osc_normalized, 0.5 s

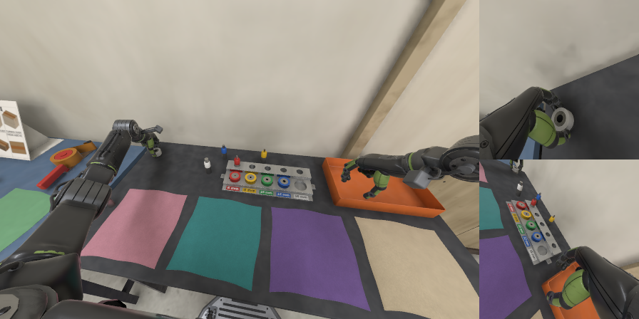R 441 -285 1018, 0 0 -100, 84 55 0, 52, tips 15 13 125, 24 80 126, 6 81 126, -10 40 66, -21 39 59. L 643 518 879, -1 -1 -100, -94 -33 1, 43, tips 15 -18 124, 24 -76 126, 6 -76 125, -10 -40 66, -21 -39 59. Base. Head 9 43. Camera 105 13 1398, 72 11 -69, 15 -99 0

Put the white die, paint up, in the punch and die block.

[0.000, 0.000, 0.000, 0.000, 0.000, 0.000, -0.08, 0.000, 0.000, 0.000, 0.000, 0.000, 0.000, 0.000, 0.000, 0.000, 0.000, 0.000, 0.000, 0.000, 0.000, 0.000, 0.000, 0.000, 0.000, 0.000, 0.000, 0.000, 0.50, 0.011, -0.157, -0.044, -0.004, 0.104, -0.018, -0.001, 0.103, -0.026, 0.000, 0.000, -0.033, 0.005, -0.007, -0.021, 0.000, 0.000, 0.000, 0.000, 0.000]
